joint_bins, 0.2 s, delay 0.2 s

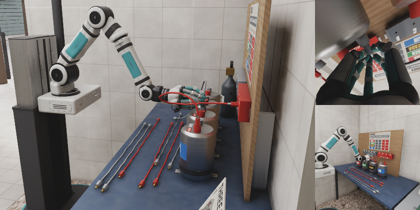R joints 7 33 118 -3 -57 -3, 766 -68 257, 100 -7 -6, 7 8 99, 13, tips 0 -11 149, 27 -10 146, 17 15 147, 0 9 150, -1 0 147. Torso joints 605. Base. Camera 867 -1380 635, -21 93 -29, 97 23 0

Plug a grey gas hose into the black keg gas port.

128 129 128 128 127 127 87 128 123 127 128 128 128 127 132 128 127 126 126 128 128 128 128 128 128 128
